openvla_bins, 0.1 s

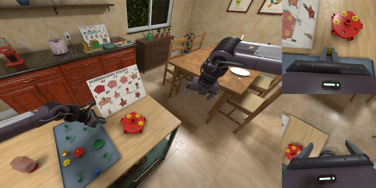R 305 10 585, 9 53 84, 95 22 -24, 110. L -241 170 688, 47 35 81, 61 53 -59, 14. Base. Camera 679, 0 -75 -66

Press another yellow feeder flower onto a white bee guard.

128 128 128 128 128 128 255 151 130 125 128 128 128 20 128 128 128
